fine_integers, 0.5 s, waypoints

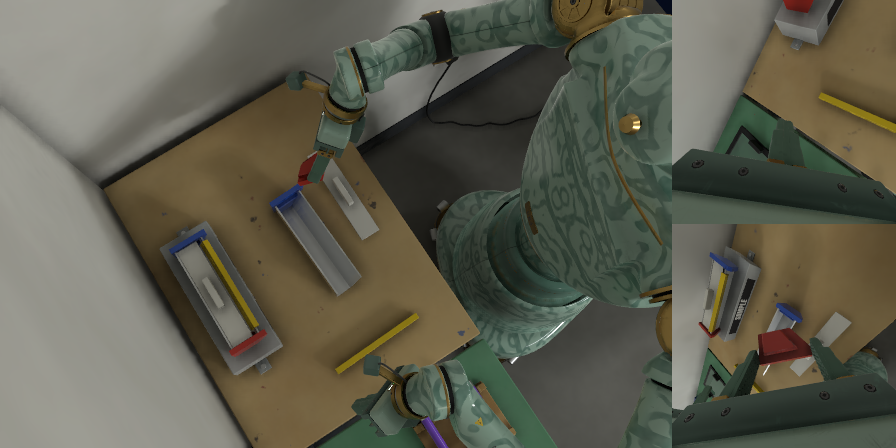R 500 -166 1021, 39 31 -87, -33 -83 -45, 70. L 517 254 967, 57 1 -82, -68 -55 -48, 0. Base. Camera 543 221 2206, -4 -22 -97, -98 21 -1
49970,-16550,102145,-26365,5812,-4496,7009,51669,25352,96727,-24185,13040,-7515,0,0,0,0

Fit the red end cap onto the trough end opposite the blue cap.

49104,-3300,101494,-23626,11106,3258,6498,51673,25354,96743,-24187,13045,-7524,0,13,2,-3
